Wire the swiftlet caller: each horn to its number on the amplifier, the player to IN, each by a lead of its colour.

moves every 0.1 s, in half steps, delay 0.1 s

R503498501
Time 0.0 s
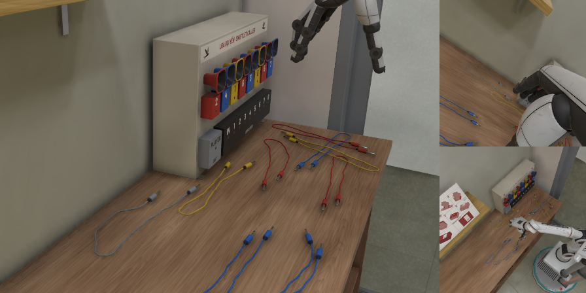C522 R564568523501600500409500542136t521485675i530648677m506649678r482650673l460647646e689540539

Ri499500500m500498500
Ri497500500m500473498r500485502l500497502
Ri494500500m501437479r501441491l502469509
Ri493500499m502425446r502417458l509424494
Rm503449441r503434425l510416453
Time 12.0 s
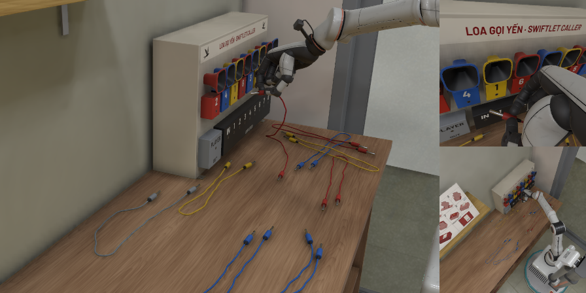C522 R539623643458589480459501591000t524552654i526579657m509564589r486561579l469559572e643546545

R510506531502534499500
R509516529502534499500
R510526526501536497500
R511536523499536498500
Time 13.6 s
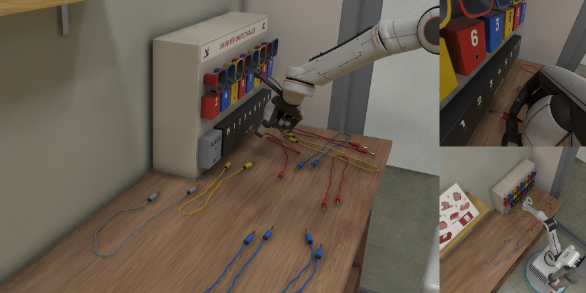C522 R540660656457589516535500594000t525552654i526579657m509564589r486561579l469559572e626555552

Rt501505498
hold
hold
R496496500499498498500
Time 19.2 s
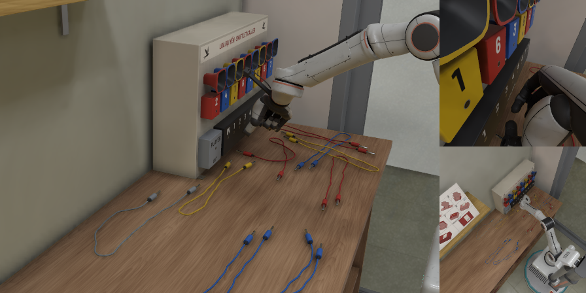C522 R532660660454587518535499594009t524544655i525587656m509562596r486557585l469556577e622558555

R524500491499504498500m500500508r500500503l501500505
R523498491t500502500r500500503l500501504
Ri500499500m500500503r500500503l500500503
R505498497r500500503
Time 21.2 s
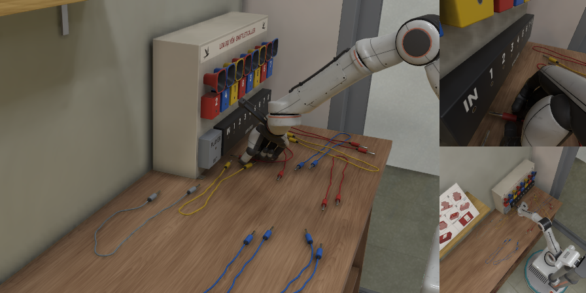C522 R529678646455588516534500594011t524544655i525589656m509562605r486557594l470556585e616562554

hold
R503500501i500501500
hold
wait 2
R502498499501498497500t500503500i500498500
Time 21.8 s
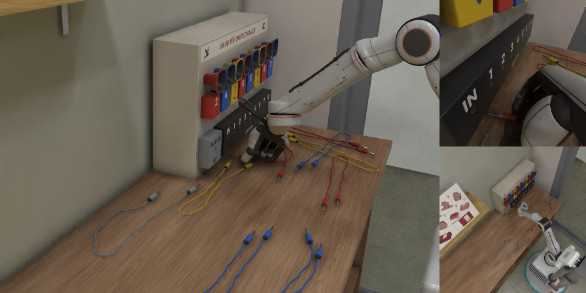C522 R529678647455588516534500594011t525543655i525590656m509562605r486557594l470556585e616562554

R502496499t500505500i500496500
Ri500495500
Rt499503500i500495500
Rt500502500i501495500
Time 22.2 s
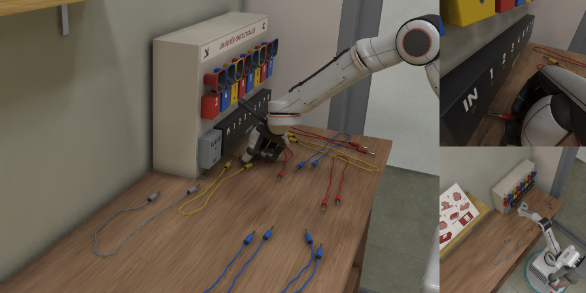C522 R529678647456589516533500594005t525548655i525585656m509562605r486557594l470556585e616562554

Rt500502500i501495500
Rt500503500i500495500
Rt500504500i500495500
Rt500500499i500499499
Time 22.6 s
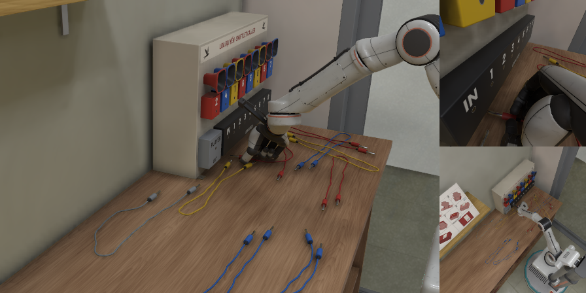C522 R529678647456588516533500594000t524550655i526580657m509562605r486557594l470556585e616561554

Rt501503498i501497498m499500498r500500498l500500498
Rt501506497i501494496m500499495r500500496l501500496
Rr500500496
R504496498t501507497i501493497m500500495r500500496l501501496
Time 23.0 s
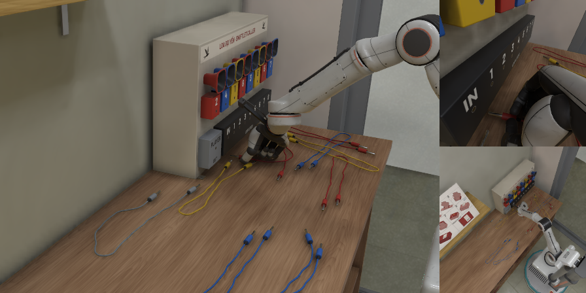C522 R529678647456589516533500594000t525551654i526579656m509561602r486557591l470556582e616561554

R521490488t501508496i502492496m500500495r500500496l501501496
R540480481500502500500t501509496m500500496r500500496
R544454499499504498500t501510496i502491496m500500496r499501496l500501497
R540432523498504496500m500500496r499501496l500500497
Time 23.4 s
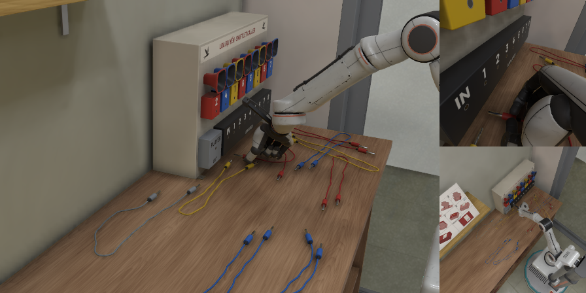C522 R534675644456589516534500594000t525551654i527578656m509561596r487557586l471557578e621557551

R543422539496504497500t501510496m500500496r500501496l500501497
R544428546496506497500m500501497r500501497l500501497
R516456539t501508496i501492495m500501497r500502498
R489482528t501509496i501491495m500502498r499502498l500501498
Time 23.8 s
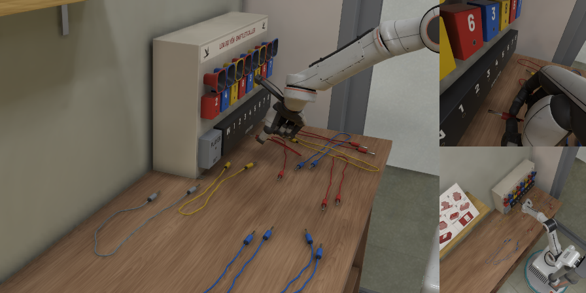C522 R543660653459590516538501592000t525551654i527578657m509562591r486558581l469558574e628554550

R485496514
R495498504502502499500t500507497i500493497m500502499r499502499l500501499
Rt500506497i500494497m500501499r500502499
Rt500504498i500496498
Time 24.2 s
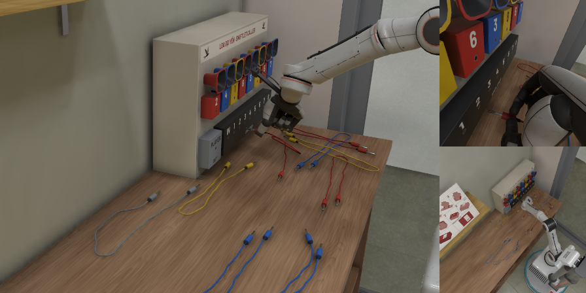C522 R540659656460590517539500592000t524551654i526578657m509564589r486560580l469560572e626555552

Rt501504498
hold
hold
R491498504499498498500
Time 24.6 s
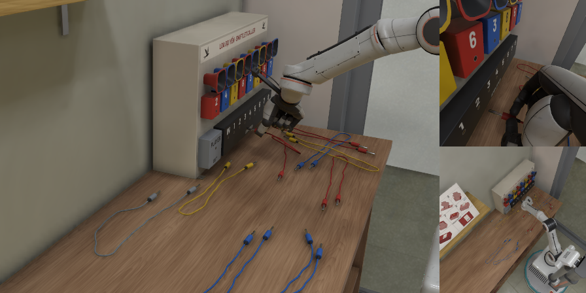C522 R540659656459590517539500592000t525551654i526579657m509564589r486561579l469560572e626555552

R482498509499496498500t501505498i501495497
R477500509499496498500
R479498508
R479496508
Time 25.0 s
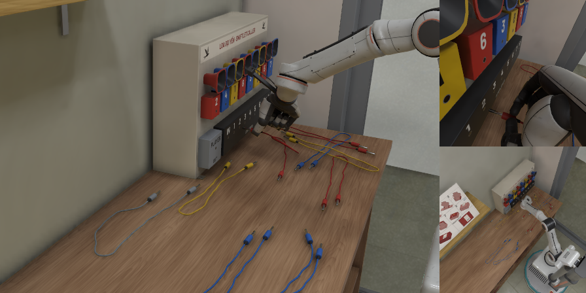C522 R536659658461591515536500593000t525551655i526578657m509564589r486561579l469560572e623557554

R483498506
R490498503
hold
hold
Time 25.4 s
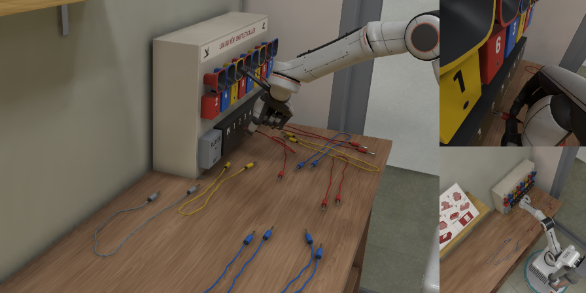C522 R533659659460591515537500593000t525551655i526578656m509564589r486561579l469560572e621559555

R498498501t501509496i502492496m500500501r499500500l501499501
R496498502t501511495i502491495
R495498503i502490495
R492498502503498501500t502512495i502488494
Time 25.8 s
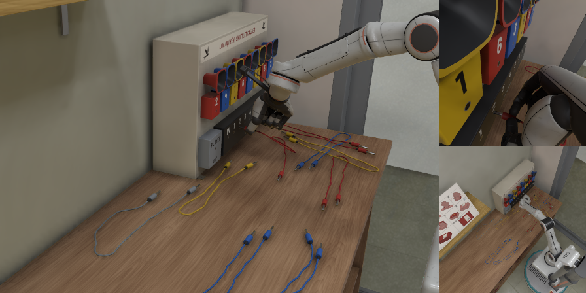C522 R533659659460591515537500593000t524551654i527578657m509564589r485561580l469559573e621559555

R490498503t502515493i502486492
R488498503t503517492i502484491
R490498503t504519490i504482489
R492498502t504521489i504480488
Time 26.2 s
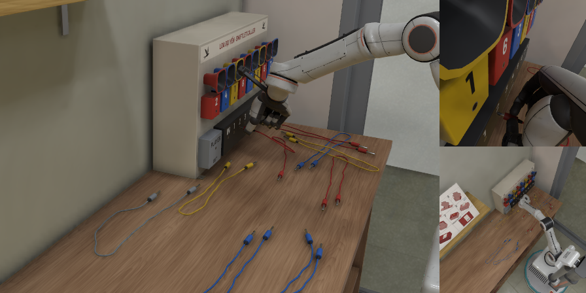C522 R531659660460590516536499593000t523551654i526578657m509564589r485561580l469559573e620560556

R492498502t505524488i505478486l500501500
hold
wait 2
R500498500t502512495i502488494
R502498499t500499500i500499500
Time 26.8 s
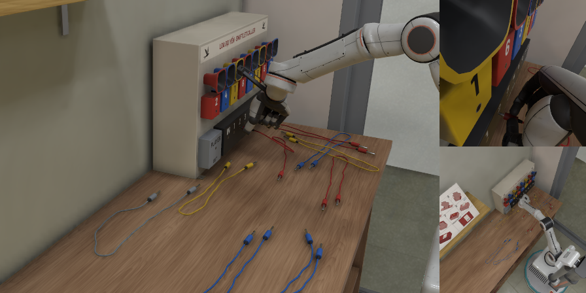C522 R530659660460590516536499593000t523552655i526578657m509564589r485561580l468560572e620560556

R502498499i500501500
R504498498t500498500i500502500
R512500497502502504500t500498500i500502500
R520502495503502505500t500497500i499503500
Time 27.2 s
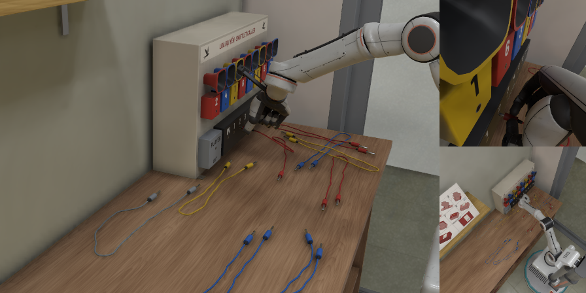C522 R530659660460590516536499593001t523550655i526580657m509564589r485561580l468560572e620560555

R523502493502502508500t501494500i499507499m500498506r500497504l501497503
R523502491502502508500t501494500m500499508r501495505l500498503
R514500493t501498500m500500508r500498508l501499506
Rt500502500m499500508r500500506l501499504
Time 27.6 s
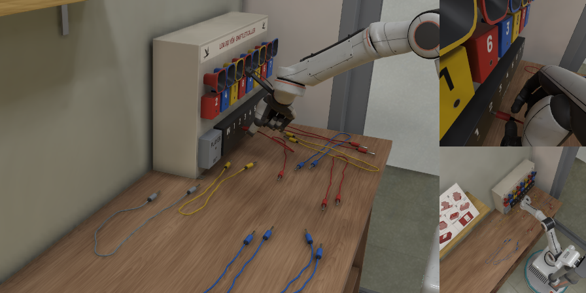C522 R535659659455587518537500593010t524544655i525587656m509563596r486557584l468558575e623557554

Rm500498506r500499505l502497505
Rt500502500i500499500m500499505r500500503l501498504
Rt500503500i500498500m500500503r500500505l501499505
Rt500504500i500495500
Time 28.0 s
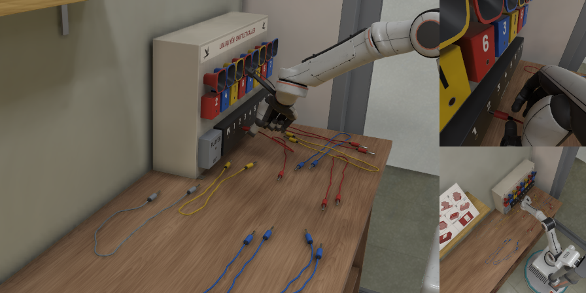C522 R535659659455588518537500593007t524546655i525587656m509561604r486557591l470555582e623557554

R504500498500498500500t500504500
Rt500503500i500495500
Rt500503500i500495500
Rt500503500i501495500
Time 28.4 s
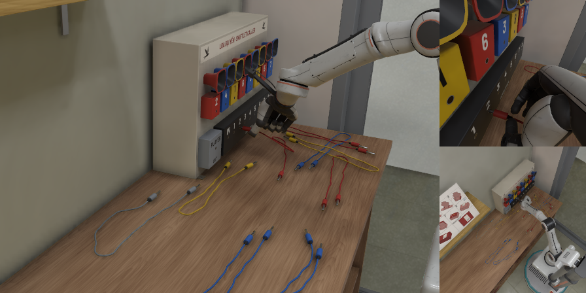C522 R535660658455588518537500593000t524551655i525582657m509562605r486557594l470555585e624557554

Rt500503500i501495500
R497496499t500499500i500495500
R493498499i500495500
R491498500i500498500
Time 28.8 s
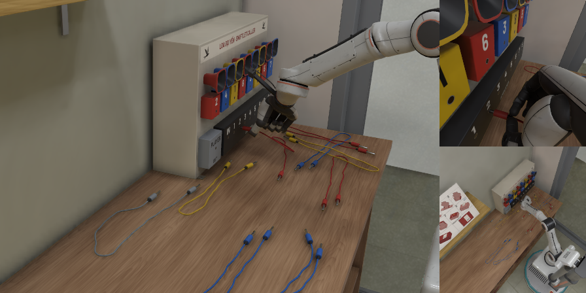C522 R534659658455588518537500593000t524552655i526577657m509562605r486557594l470555585e623557554

R491500500t501508497i501494496m500500499r500501498l500501498
R489498501t502511496i502492495m500500496r500500496l501501497
R487498502m500500495r500500496l501500496
R486496502t502510495i502491495m500500495r500500496l501501496
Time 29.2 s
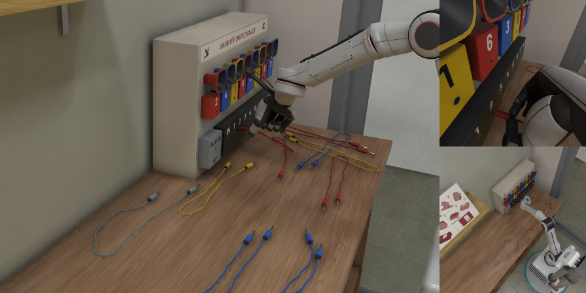C522 R533660659455588518537500593000t524552655i527576657m509562602r486557591l470556582e622558554

R486498502t502511495m500500496r500501496l500501497
R487496502i502490495l500501498
R487496502t502512494i502489494r500501498
R486498502
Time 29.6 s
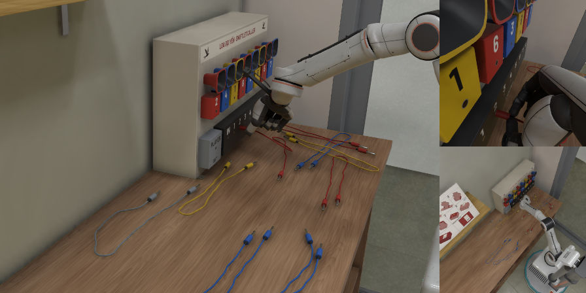C522 R531660660455588518537500593000t524552655i527576657m509562597r486558587l470557578e621559555

R484498503t502513494i502488493m500501499r500501498l500500499
hold
R486496502501498502500t503515493i502487493m500500498l500501499
hold
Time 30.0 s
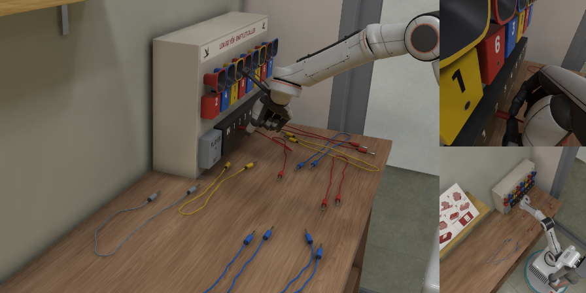C522 R531660660455588518537500593000t523552655i529577657m509563596r486559585l469557577e621559555

Rt503516493i500485492r500501499l501500499
R489498501
R499500498t505510495i500490493m500500502r500500501l501499501
R509500496500500500500t505499499i500503498m500500503r499500504l500499502
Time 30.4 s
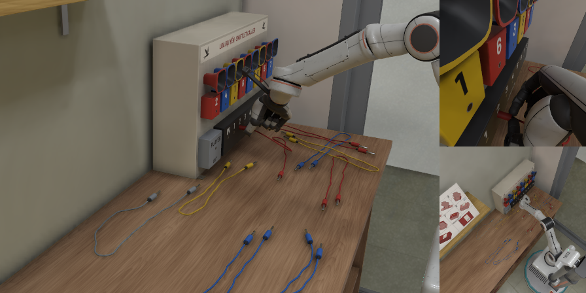C522 R530659660454587518537500593000t520552655i527577657m509562595r486559584l470557576e621559555

R511496495t504492501i498512500m500500510r499501506l501497505
R510488493500498500500t502491501i497513500
R506478480500494500500t500493500i498509501m500499505r500500503l501499503
R502472462500488500500m499500501r500499502l500500502
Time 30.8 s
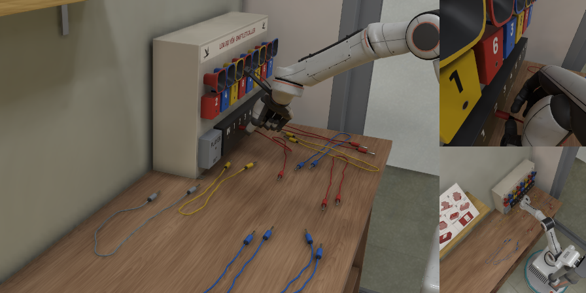C522 R532658659454587517536500593009t525545655i525589656m509562605r485560590l470554582e623557553

R489476434500484500500
R478486413500482500500r500499501l500501502
R468494405499482498500i500499500r500499501
R463498404499484498500t500501500r500499501
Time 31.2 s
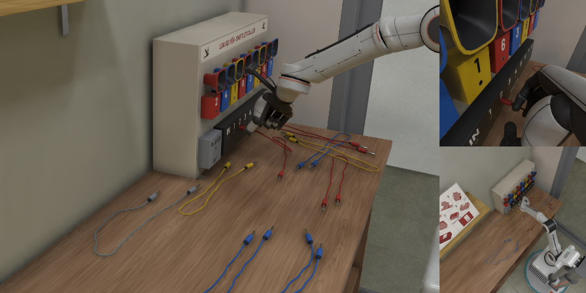C522 R528654643452587512524500597012t524543654i525590657m508562605r486559592l470555584e627552545

R461502404498484501500r500499501
R461504405498484501500r500499501
R460504406497486499500
R457506405499486498500
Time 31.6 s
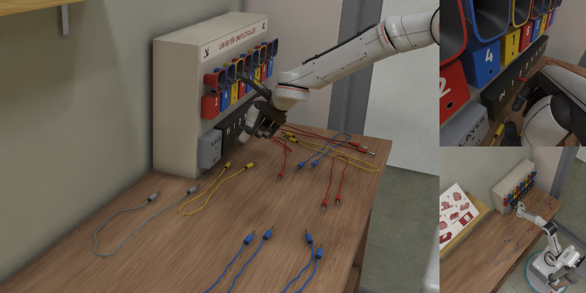C522 R520655622452587507513500599011t524544654i525590657m508562605r486557594l470555584e628550538

R458506407500484500500
R458504407498484501500
R459506409498486501500
R456508408498486501500
